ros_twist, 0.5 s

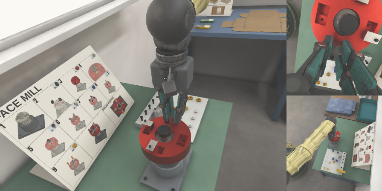R 724 88 191, 0 -1 -100, 98 -19 1, 18. Base. Camera 658 434 522, 30 -73 -61, -95 -28 -14

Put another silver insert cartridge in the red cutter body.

twist: {linear: {x: -0.001, y: 0.001, z: -0.023}, angular: {x: 0.00, y: 0.00, z: 0.00}}
gripper: {position: 0.000}
cmd_vel: {linear: {x: 0.000, y: 0.000}, angular: {z: 0.000}}
